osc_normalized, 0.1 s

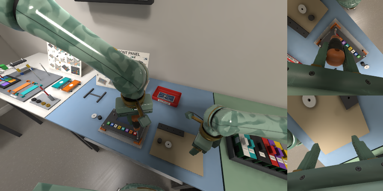R 318 -207 96, -1 -1 -100, 83 -56 -1, 73. L 341 57 218, 0 -1 -100, -26 97 0, 31. Base. Camera 139 8 574, 69 7 -72, 10 -100 0

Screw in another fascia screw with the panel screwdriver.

[0.000, 0.000, 0.000, 0.000, 0.000, 0.000, -0.33, 0.000, 0.000, 0.000, 0.000, 0.000, 0.000, 1.00, 0.000, 0.000, 0.000]
